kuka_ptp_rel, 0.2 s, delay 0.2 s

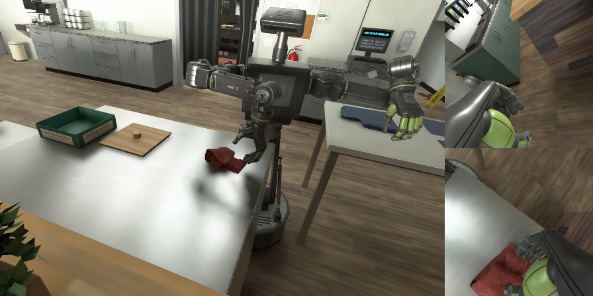R joints 102 19 -94 78 100 -98 -17, 482 -115 67, -18 -66 -73, 18 71 -68, 51, tips 15 14 124, 21 80 125, 4 80 125, -13 79 122, -28 82 109. L joints 69 77 -33 120 76 -99 43, 413 376 162, 0 1 -100, -99 -16 0, 36, tips 15 -21 125, 21 -73 125, 4 -72 125, -12 -73 121, -28 -75 109. Torso joints 317. Base. Camera 1179 -125 491, -85 -7 -52, -13 99 7

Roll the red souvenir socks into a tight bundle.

R: PTP_REL {A1 -3.21, A2 11.24, A3 5.63, A4 7.14, A5 2.04, A6 7.86, A7 -2.30}
R: GRIP(51.9)
L: PTP_REL {A1 -0.10, A2 0.10, A3 -0.01, A4 -0.09, A5 0.02, A6 0.17, A7 -0.10}
L: GRIP(36.2)
